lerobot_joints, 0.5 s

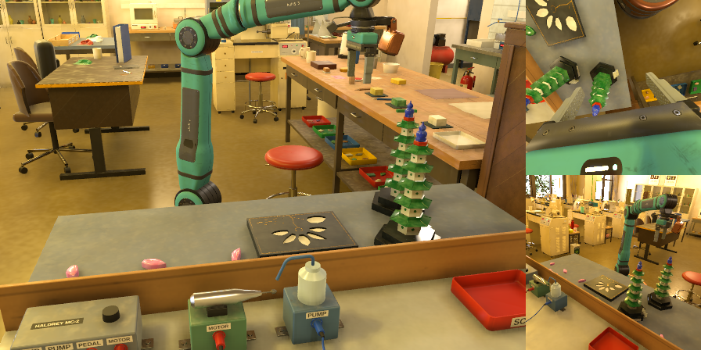R joints -63 -1 82 0 99 -36, 317 506 386, 0 0 -100, -99 -16 0, 110. Camera 1660 185 619, -93 3 -37, 4 100 0
{"j1.pos": -63.2, "j2.pos": -1.3, "j3.pos": 81.7, "j4.pos": -0.2, "j5.pos": 99.5, "j6.pos": -36.1, "grip.pos": 100}

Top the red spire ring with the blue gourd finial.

{"done": true}
